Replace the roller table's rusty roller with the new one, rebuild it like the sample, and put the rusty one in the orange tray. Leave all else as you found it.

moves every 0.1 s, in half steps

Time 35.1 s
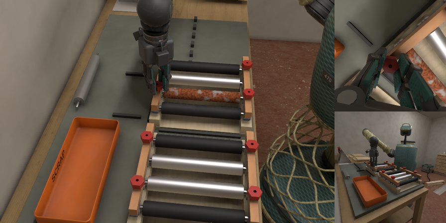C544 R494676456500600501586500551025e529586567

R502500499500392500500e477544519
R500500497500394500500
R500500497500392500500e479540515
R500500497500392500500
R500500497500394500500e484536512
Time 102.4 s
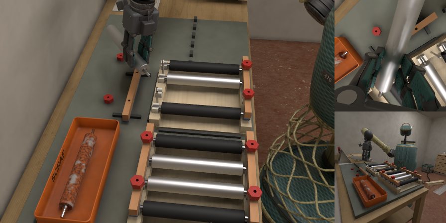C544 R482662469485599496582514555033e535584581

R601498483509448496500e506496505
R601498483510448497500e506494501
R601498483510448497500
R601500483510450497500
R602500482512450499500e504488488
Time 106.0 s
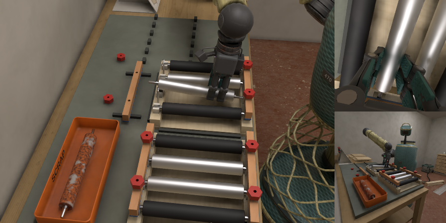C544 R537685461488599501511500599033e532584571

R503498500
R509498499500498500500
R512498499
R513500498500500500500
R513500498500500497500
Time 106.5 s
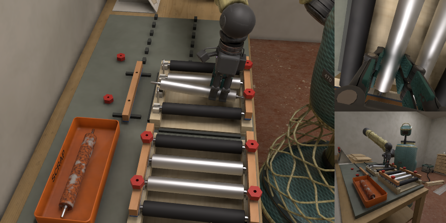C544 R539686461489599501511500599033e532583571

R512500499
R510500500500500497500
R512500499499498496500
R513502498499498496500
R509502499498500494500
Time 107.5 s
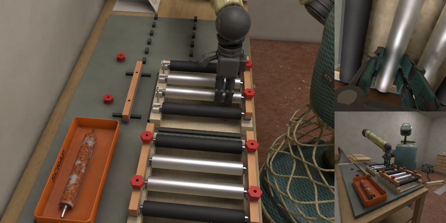C544 R542688460500600500511500599033e529588573

hold
hold
R502500499500500500513
hold
hold
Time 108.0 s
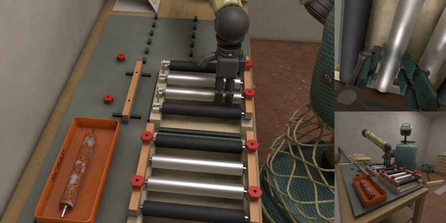C544 R542688460501600500511500599046e529588573

hold
R500494500
R501478502e505498507
R501456502501502502500e510490515
R500430500500506503500
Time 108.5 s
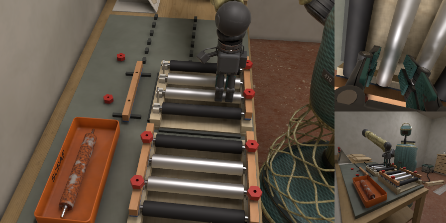C544 R542683460500600500512500599046e530587574

R497416500501514504490
R491418501502526506500
R473440507504536509500e531462505
R445468512505542511500e520476503
R418490519505544511500
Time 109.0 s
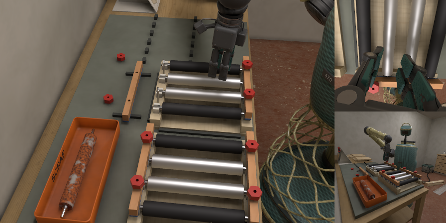C544 R536666462493600503537500593036e539577577

R403498522505548511500
R395500525508550511500e505488487
R392500525509552513500e501490477
R392500525511552512500e498490470
R391498526513552511500e495490462
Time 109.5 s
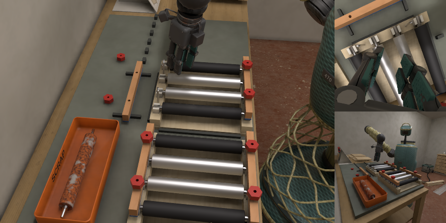C544 R507665469488598515576499565036e540574573

R391500526514552510500e492494454
R392500525514552510500e489498449
R399506523513550508500e482504444
R412518521515550507500e479510439
R436538516515548504500e476518439
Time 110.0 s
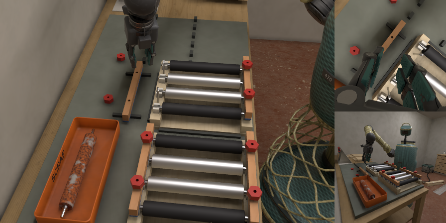C544 R480667476493594532598499522036e536575559

R464562508514546502500e473524441
R485568503511538502500e474524450
R496554501508526501500e482520464
R500532500506516501500e489514478
R502512499
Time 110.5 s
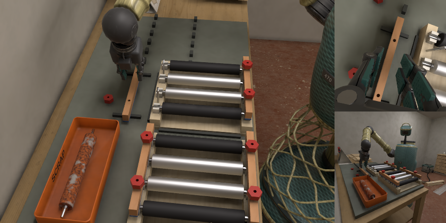C544 R475681477504591542600500491036e530581548

R502502499
hold
hold
R500510500500500500494
R500520500
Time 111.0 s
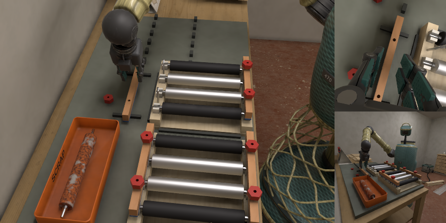C544 R475682477504591542600500490033e530581548

R500532500
R499538498
R500540500
R500538500e486518498
R500532500e487518499
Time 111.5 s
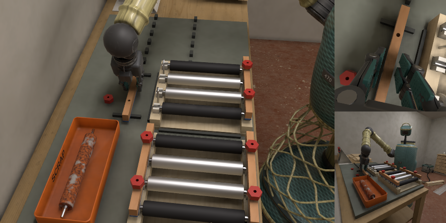C544 R474692477504591542600500490030e527585546

R500524500e492512499
R502512499
hold
hold
hold
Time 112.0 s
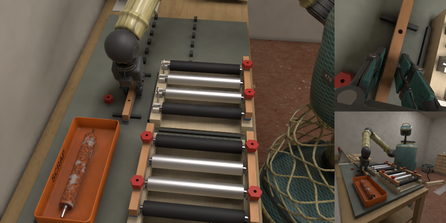C544 R475695477504591542600500490030e526587545

R500498500500500500470
hold
hold
hold
R500492500
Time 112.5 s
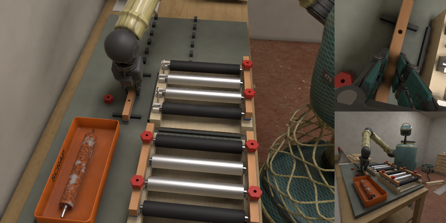C544 R474695477504591542600500490018e526587546

R500478500
R502452499
R502424499e520472511
R506410498e524468513
R513412498e526464513
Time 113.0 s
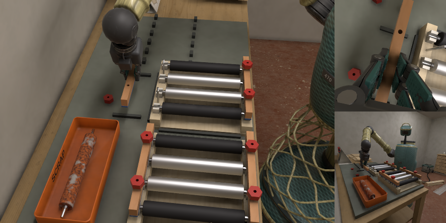C544 R475678477504591541600500490018e530581548

R534434496e527466510
R563460492e528468512
R582482491e528470512
R589492491e524472510
R579498491e519478506
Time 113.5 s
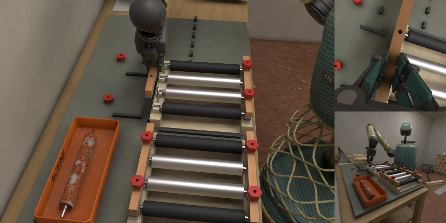C544 R494671475504591542600500491018e538571552

R554500494e512486504
R529500496
R513500498
hold
hold
hold
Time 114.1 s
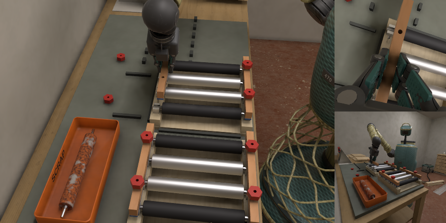C544 R500671474504591542600500490018e540569552

R497498500
R493500500
R490500503
R490500503
R490500503501500502500
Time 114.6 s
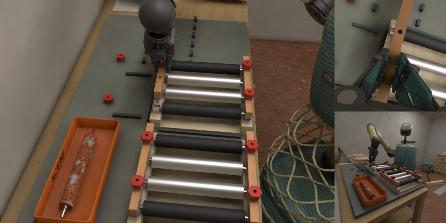C544 R497671475504591542600500490018e539570552

R490502500
R494504499
R497508500
R500508500
R502508499
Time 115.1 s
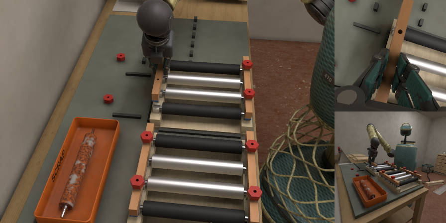C544 R496673475504591542600500490018e539571551

R502508499
R500510500
R500510500
R502506499
R502504499
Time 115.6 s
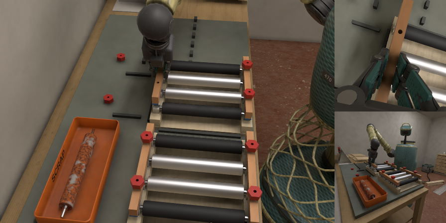C544 R496676475504591542600500490018e538571551

R502502499e493508505
R500504500e493508505
R500504500
R502504499
R502504499
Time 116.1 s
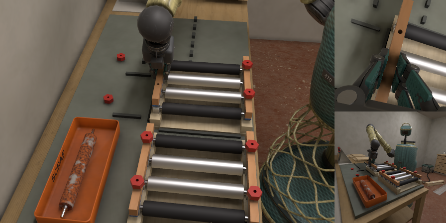C544 R496677475504591542600501490018e537573551

R500504500
R500506500
R500506500
R502508499
R502510499
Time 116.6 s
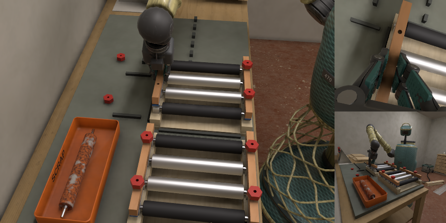C544 R496679475504591541600501490018e536573551

R500512500
R500498500500500500500
hold
hold
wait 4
R500498500503498498500
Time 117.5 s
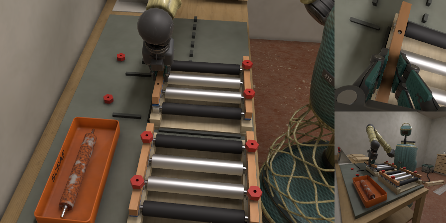C544 R496679475504591542600500490018e536573550

R500496500508498497500
R502496499510496497500
R502494499513496498500
hold
R503500500504498499500
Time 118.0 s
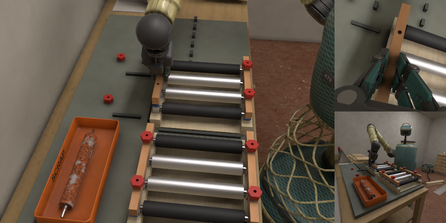C544 R496679474505587548600499491018e536573545

R501506502
R501510502
R503512500
R500498500500500500500
R500498500502500499500
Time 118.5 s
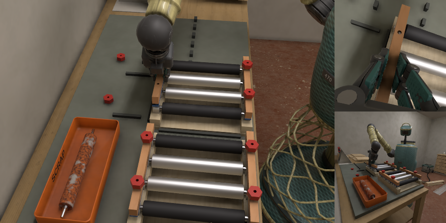C544 R496679474504588548600500491018e536573545

hold
hold
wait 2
R503496500503498500500
R503496500507498500500
R503494500512498499500
